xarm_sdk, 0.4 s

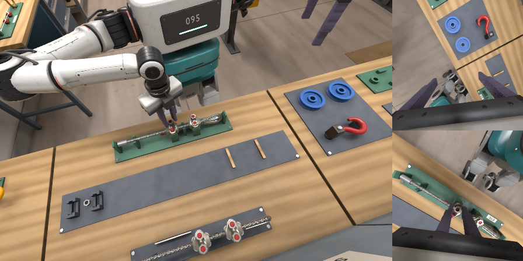R 315 -184 96, 0 0 -100, -28 96 0, 28. L 326 327 300, 0 0 -100, 88 -47 0, 128. Base. Camera 683 -216 646, -46 16 -87, 42 91 -5
right.set_servo_cartesian([314.7, -183.5, 95.6, -179.9, 0.1, -163.8])
right.set_gripper_position(189)
left.set_servo_cartesian([326.3, 327.1, 299.7, 180.0, 0.3, 61.8])
left.set_gripper_position(850)
base.move(0.0, 0.0, 0.0)

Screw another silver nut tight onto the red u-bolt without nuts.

right.set_servo_cartesian([314.7, -183.5, 95.6, -179.9, 0.1, -158.3])
right.set_gripper_position(83)
left.set_servo_cartesian([326.6, 326.9, 299.7, 180.0, 0.3, 61.8])
